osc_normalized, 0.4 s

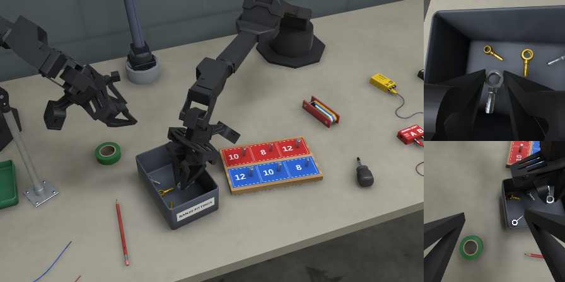R 362 -132 185, -4 58 -82, 100 4 -2, 66. L 491 -60 57, 30 -39 -87, -95 -18 -25, 20. Camera 1141 -260 846, -66 28 -70, 40 92 -1

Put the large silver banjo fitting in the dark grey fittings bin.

[0.000, 0.000, 0.000, 0.000, 0.000, 0.000, -1.00, 0.017, -0.035, -0.202, 0.113, -0.090, 0.003, -0.05]
